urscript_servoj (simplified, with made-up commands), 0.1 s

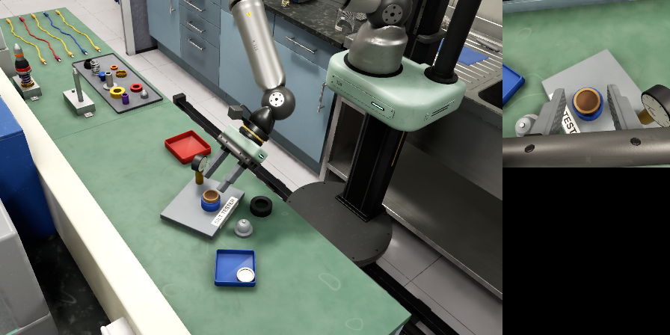R joints 40 73 56 122 -153 57 -66, 611 54 91, 76 1 -65, 1 -100 0, 47. Torso joints 507. Camera 1043 663 768, -50 -57 -65, -79 61 7
servoj([0.7066, 1.2698, 0.9746, 2.1287, -2.6787, 0.9993, -1.1511])
rq_move(146)
set_torso([0.507])

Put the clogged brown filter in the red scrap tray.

servoj([0.6968, 1.2854, 0.9640, 2.1138, -2.6909, 1.0001, -1.1485])
